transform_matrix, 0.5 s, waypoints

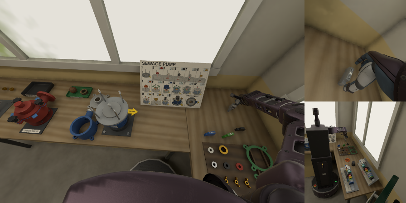R 553 -504 63, 0 0 -100, 82 -57 0, 44, tips 13 0 104, 12 77 105, 6 36 62, -8 34 55, -18 33 50. Base. Camera 122 3 666, 56 5 -83, 8 -100 0
matrix: 0.572 0.820 -0.003 0.553 0.820 -0.572 0.001 -0.504 -0.001 -0.003 -1.000 0.063; gripper: 0.044; thumb: 0.013 0.000 0.104; index: 0.012 0.077 0.105; middle: 0.006 0.036 0.062; ring: -0.008 0.034 0.055; little: -0.018 0.033 0.050
base: 0.000 0.000 0.000

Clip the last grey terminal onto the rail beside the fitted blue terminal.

matrix: 0.565 0.825 -0.001 0.553 0.825 -0.565 0.006 -0.504 0.004 -0.005 -1.000 0.043; thumb: 0.012 0.000 0.105; index: 0.012 0.078 0.105; middle: 0.006 0.036 0.063
base: 0.000 0.000 0.001
